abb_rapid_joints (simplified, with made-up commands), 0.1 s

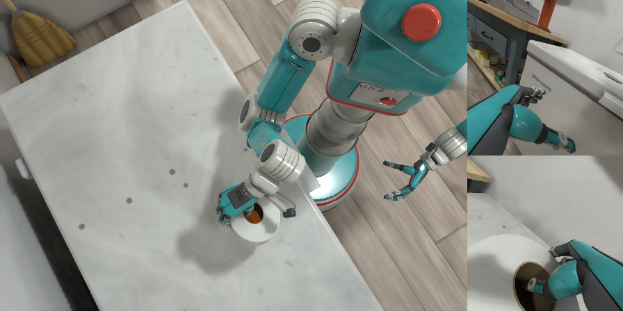R joints 31 15 -9 126 -17 -111 51, 375 -208 1010, 32 -2 -95, 61 -76 22, 23, tips 11 7 82, 14 41 83, 7 40 83, -9 39 80, -19 35 72. L joints -35 46 -24 105 13 20 91, 182 108 817, 20 -93 -31, -96 -25 14, 63, tips 10 8 81, 14 -69 82, 3 -70 83, -8 -70 80, -19 -69 68. Torso joints 392. Camera 448 -182 1865, -22 -6 -97, -25 97 -1
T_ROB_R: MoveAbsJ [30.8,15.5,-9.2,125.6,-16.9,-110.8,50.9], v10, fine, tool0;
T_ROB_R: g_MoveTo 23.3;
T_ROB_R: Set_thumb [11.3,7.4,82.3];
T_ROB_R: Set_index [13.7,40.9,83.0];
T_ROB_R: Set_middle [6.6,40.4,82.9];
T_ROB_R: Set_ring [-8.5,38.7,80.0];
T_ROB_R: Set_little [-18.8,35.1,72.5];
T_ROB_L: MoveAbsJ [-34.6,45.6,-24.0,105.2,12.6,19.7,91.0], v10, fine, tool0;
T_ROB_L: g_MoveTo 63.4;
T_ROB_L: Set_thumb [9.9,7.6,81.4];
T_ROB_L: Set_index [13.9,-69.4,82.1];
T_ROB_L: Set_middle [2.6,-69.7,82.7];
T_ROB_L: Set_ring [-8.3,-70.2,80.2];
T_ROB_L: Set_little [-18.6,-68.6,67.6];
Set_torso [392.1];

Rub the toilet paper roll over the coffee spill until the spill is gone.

T_ROB_R: MoveAbsJ [30.9,15.1,-9.6,125.7,-17.1,-111.0,51.0], v40, fine, tool0;
T_ROB_R: g_MoveTo 8.8;
T_ROB_R: Set_thumb [14.2,45.0,66.4];
T_ROB_R: Set_index [13.3,20.8,73.2];
T_ROB_R: Set_middle [3.7,27.4,76.3];
T_ROB_R: Set_ring [-7.5,35.8,79.0];
T_ROB_R: Set_little [-18.7,35.0,72.4];
